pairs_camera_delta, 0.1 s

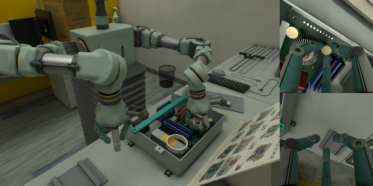R -73 145 550, 2 86 52, -71 38 -59, 32, tips 0 -24 146, 21 12 147, -21 12 147. L 256 147 769, 20 90 39, 25 34 -91, 18, tips 0 18 147, 16 -7 146, -13 -7 143. Base. Camera 587, -2 -86 -51

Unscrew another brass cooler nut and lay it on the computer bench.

R: position x=+0 y=+0 z=-1 rotation rx=-0.1 ry=+0.0 rz=+0.0 grip=+1 thumb thumb_x=+0 thumb_y=+0 thumb_z=+0 index index_x=-1 index_y=+0 index_z=+0 middle middle_x=+0 middle_y=+0 middle_z=+0 | L: position x=+2 y=+1 z=+0 rotation rx=-7.9 ry=-31.9 rz=-14.6 grip=-15 thumb thumb_x=+0 thumb_y=-17 thumb_z=-9 index index_x=-21 index_y=+8 index_z=-12 middle middle_x=+12 middle_y=+9 middle_z=-5 | base forward=+0 left=+0 turn_left=+0.0
